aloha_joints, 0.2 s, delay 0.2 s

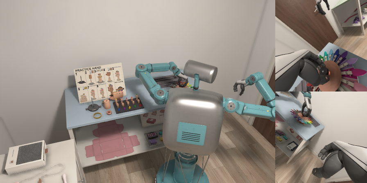R joints -13 81 68 133 105 -86 9, 399 -344 165, -1 0 -100, 86 51 -1, 40, tips 15 20 125, 24 75 125, 7 74 125. L joints 127 46 -103 112 104 -50 -3, 521 96 91, 1 1 -100, -39 92 1, 24, tips 16 -24 124, 24 -63 125, 6 -63 125. Torso joints 133. Base. Camera -1191 83 1221, 79 20 -58, 23 -97 -2
[2.216, 0.795, -1.792, 1.957, 1.820, -0.864, -0.054, 0.25, 0.016, -0.024, 0.124, 0.024, -0.063, 0.125, 0.006, -0.063, 0.125, -0.224, 1.413, 1.181, 2.314, 1.826, -1.497, 0.156, 0.41, 0.015, 0.020, 0.125, 0.024, 0.075, 0.125, 0.007, 0.074, 0.125, 0.133, 0.000, 0.000, 0.000]

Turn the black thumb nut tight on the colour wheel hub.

[1.944, 0.603, -1.478, 1.533, 2.185, -1.400, -1.102, 0.10, 0.015, -0.036, 0.121, 0.024, -0.058, 0.124, 0.006, -0.058, 0.123, -0.224, 1.414, 1.181, 2.313, 1.827, -1.497, 0.156, 0.41, 0.015, 0.019, 0.125, 0.024, 0.074, 0.126, 0.007, 0.074, 0.125, 0.133, 0.000, 0.000, 0.000]
